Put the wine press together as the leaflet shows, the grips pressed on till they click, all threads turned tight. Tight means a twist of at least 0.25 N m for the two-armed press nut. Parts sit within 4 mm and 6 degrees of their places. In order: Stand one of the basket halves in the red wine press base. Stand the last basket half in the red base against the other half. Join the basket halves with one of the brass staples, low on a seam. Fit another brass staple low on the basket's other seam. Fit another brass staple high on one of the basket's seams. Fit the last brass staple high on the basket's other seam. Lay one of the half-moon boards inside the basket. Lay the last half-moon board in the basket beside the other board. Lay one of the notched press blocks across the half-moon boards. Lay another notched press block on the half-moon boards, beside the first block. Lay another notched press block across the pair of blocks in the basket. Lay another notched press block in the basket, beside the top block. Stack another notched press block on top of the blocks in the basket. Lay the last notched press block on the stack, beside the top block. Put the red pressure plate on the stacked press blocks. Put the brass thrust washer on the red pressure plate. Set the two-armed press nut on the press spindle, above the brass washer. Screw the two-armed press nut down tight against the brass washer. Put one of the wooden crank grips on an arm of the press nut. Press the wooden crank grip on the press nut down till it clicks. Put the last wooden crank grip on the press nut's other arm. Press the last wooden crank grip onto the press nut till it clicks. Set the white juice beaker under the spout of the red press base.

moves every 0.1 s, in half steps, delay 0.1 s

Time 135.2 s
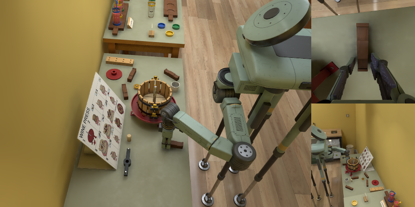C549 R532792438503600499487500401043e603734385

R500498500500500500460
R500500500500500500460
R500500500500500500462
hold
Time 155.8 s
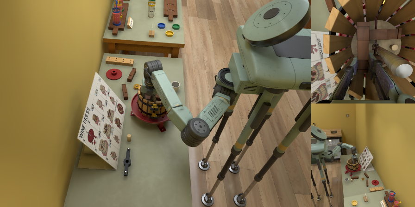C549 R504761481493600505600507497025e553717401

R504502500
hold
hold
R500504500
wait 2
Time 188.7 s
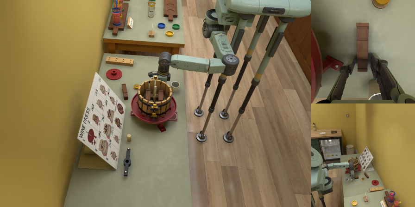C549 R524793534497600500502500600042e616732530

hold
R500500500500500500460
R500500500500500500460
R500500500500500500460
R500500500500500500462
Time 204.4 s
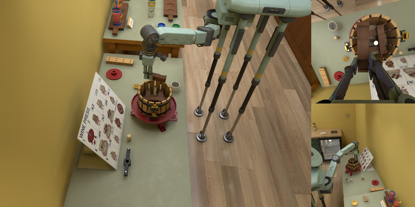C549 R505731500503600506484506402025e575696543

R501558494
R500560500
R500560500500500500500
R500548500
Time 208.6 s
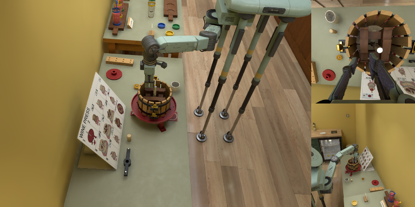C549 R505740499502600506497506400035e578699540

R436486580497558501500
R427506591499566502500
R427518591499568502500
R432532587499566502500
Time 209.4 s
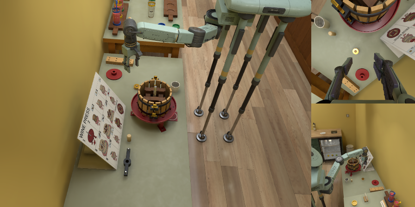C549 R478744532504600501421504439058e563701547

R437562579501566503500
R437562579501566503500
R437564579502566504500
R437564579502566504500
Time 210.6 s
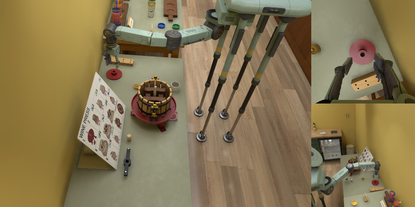C549 R446777573500600500414500552058e536720565

hold
hold
R500510500
R500524500
R503542499
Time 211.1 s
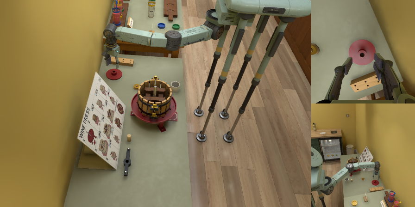C549 R446778573500600500414500551058e536720564

R503554499
R503554499
R500544500
R500534500
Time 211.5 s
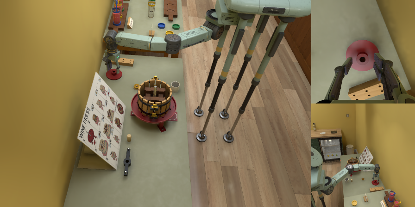C549 R446789573500600500414500551059e536725563

R500522500
R500512500
hold
hold
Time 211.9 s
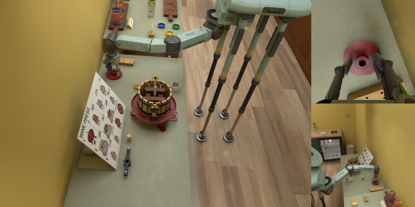C549 R446793573500600500414500551059e536727563

R500498500500502500460
R500500500500502500460
R500500500500500500460
R500500500500500500460
R500500500500500500460
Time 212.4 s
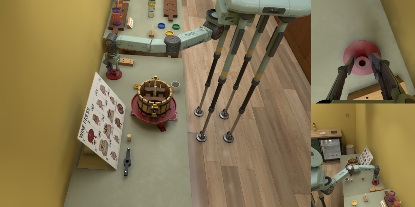C549 R446793573500600500415500552044e536727563

R500500500500500500464
hold
hold
hold
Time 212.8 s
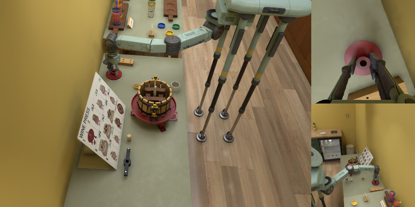C549 R447793573500600500414500552035e536727563

hold
hold
hold
R499486502
R500470500
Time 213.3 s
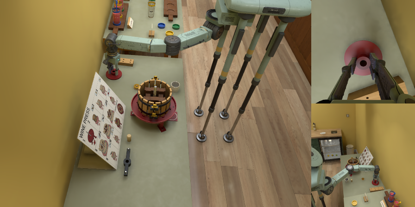C549 R447793573500600500415500552035e536727563

R505444491
R515424479
R534414457e534466467
R549418441e549470455
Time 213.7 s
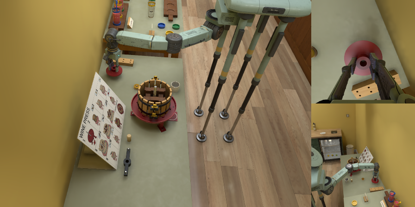C549 R449781570500600500415500552035e538722562

R556426429e555468454
R557426427e558458460
R560424426e557458465
R559424428
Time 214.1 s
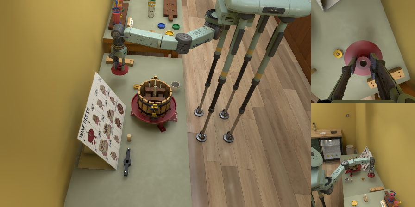C549 R461765555500600500414500552035e549715552

R560424426
R559426428
R559426428
R561424425
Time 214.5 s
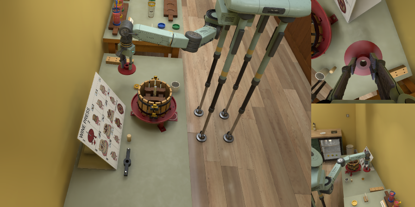C549 R473750539500600500415500552035e560707546

R560424426
R560426426
R560432426
R561440425
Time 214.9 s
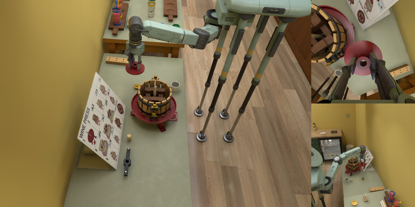C549 R486734523500600500415500552035e569700544

R565452418
R566468416
R571482412
R572490410
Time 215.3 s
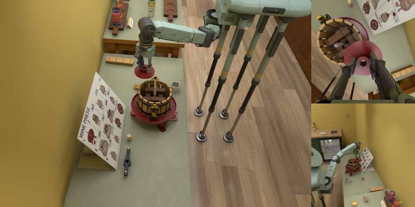C549 R500726505500600500415500552035e575696543

R565498422
R554508435
R530520462
R510526487
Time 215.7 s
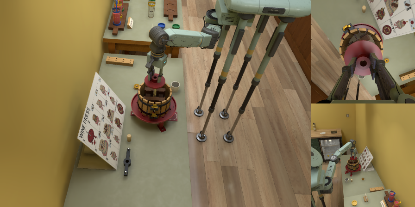C549 R513727489500600500414500552035e580697541

R499524502
R499516502
R500506500
hold
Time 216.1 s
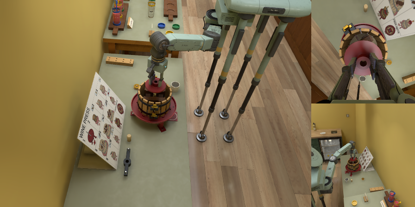C549 R513732489500600500414500552035e583700539

hold
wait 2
R501498503499500502500
R500500504
R501502503
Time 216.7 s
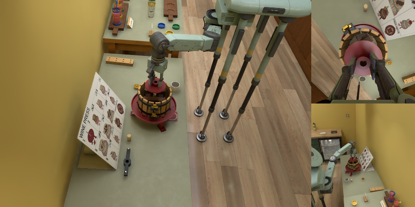C549 R513732489500600500414500552035e584700539

R502502501
R503504499
R500508500
R500516500
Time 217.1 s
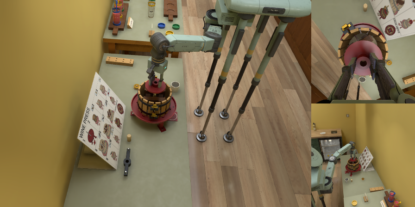C549 R513734489500600500415500552035e585700538

R500522500
R502532501
R502538501
R500540500
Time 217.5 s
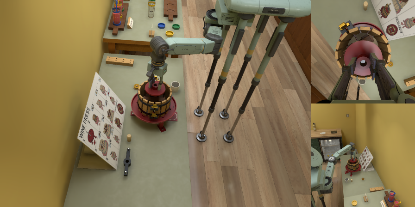C549 R513739489500600500414500552035e587703537

R500532500
R499520502
R502510501
hold
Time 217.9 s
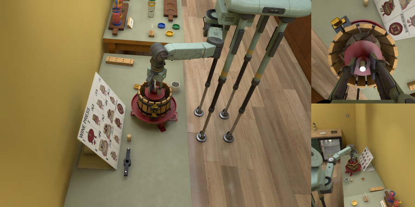C549 R513747489500600500414500552035e589707535

hold
R500496500
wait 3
R500500500500500500511
hold
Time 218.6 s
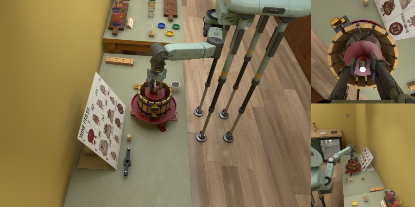C549 R513747489500600500414500552035e589707535

hold
hold
R500496500
R502486501
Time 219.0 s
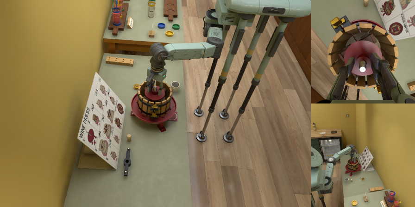C549 R513747489500600499414500552046e589707535

R501470503
R499446502
R491432515500500500512
R478438547
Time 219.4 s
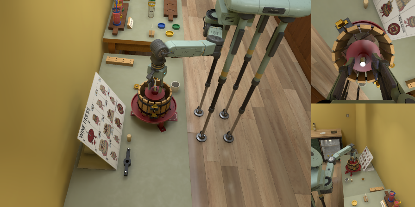C549 R513741489500600500414500552046e587704536

R464452574
R456468590
R452478597
R450488600
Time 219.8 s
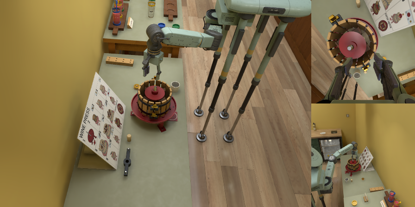C549 R507730503500600499414500552058e585698539

R452502597
R457520589
R464542574
R470568559
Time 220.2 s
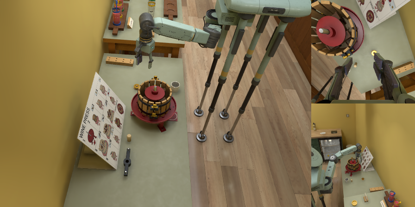C549 R497730524500600499414500552058e581696541

R474588550
R479600541
R482602536
R483604534
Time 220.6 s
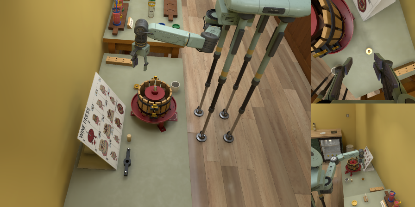C549 R491748536500600499414500552058e580703539

R482602536
R484592533
R487574525
R491550518502500501500
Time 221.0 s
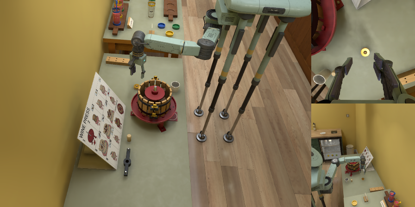C549 R487769543500600499414500552058e577713537

R495530511
hold
hold
hold
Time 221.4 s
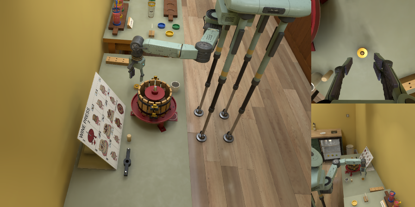C549 R486777546500600500414500552058e576716536

hold
hold
hold
R500512500
R499526497
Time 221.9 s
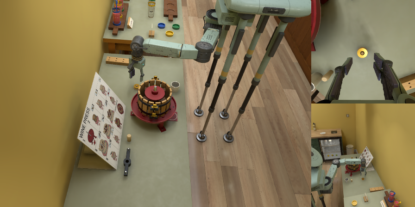C549 R486777546499600500414499552058e576716536

R499544497
R501554498
R503554499499500497500
R500544500
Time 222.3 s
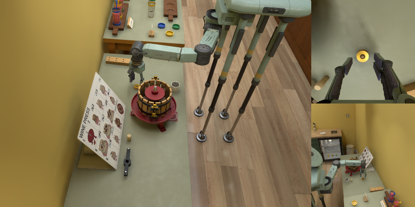C549 R486787545500600500414500552058e576720536

R500532500
R500522500e504518498
R500512500
hold
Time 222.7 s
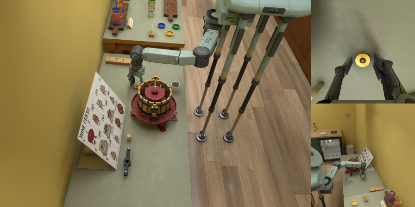C549 R486793545501600500414501552058e575724536

hold
R500498500500500500460
R500500500500500500460
R500500500500500500460
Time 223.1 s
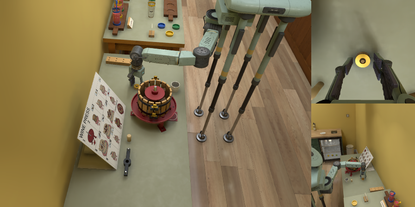C549 R486793545501600500414501552053e575725535

R500500500500500500460
R500500500500500500460
R500500500500500500490
R500500500500500500490
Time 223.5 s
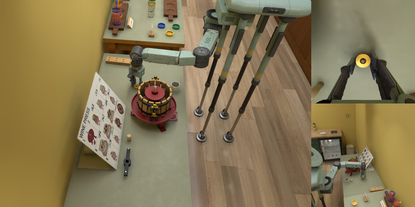C549 R486793545501600500414501552038e575725535

R500500500500500500490
hold
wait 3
R500490500
R500476500
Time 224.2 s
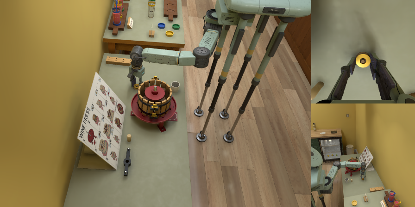C549 R486793545501600500414501552038e575725535

R500452496
R501432491
R501412475
R502400459
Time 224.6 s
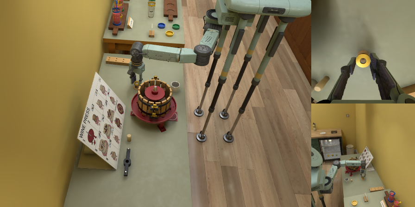C549 R486784544501600500414501552038e576720536

R501394449
R501394449500500500500
R502392447
R502394447
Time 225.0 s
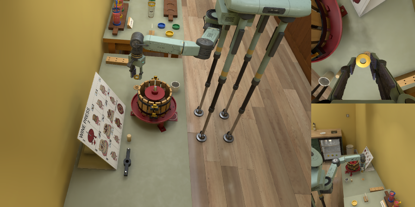C549 R487762534500600500414500552038e576710538

R503398446
R506404445
R518418441
R531432435
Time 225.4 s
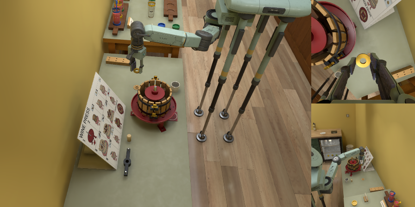C549 R488739523501600501414500552038e572701542

R547454428
R558470421
R572486415
R575498417
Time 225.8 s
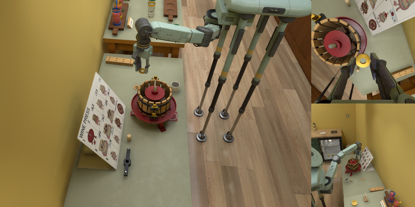C549 R497728507500600500414500552038e574696543

R572504422
R558510437
R536522461
R513530487
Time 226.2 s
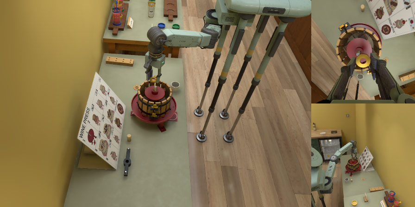C549 R512728491500600500414500552038e580697541

R500530500
R500522500
R500510500
hold
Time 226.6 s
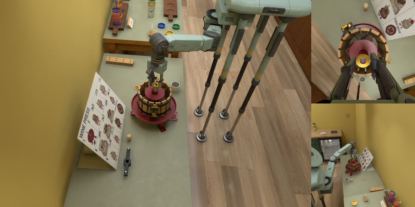C549 R513734489501600500414501552038e584700539

hold
hold
hold
R499502502494500506500
R498504503488500509500
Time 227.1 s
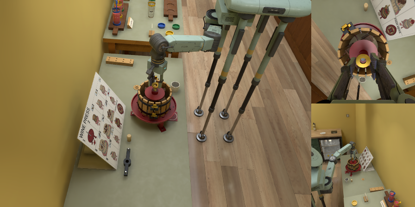C549 R513735489500600499414500552038e584700539

R501504503491500506500
R502504501
R500508500
R500512500
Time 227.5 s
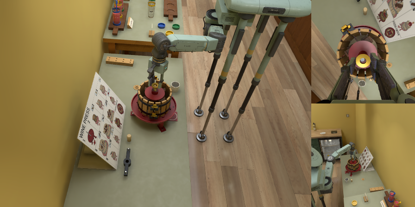C549 R513736490496600494414500552038e590700537

R500516500
R500520500
R498524499
R499524502
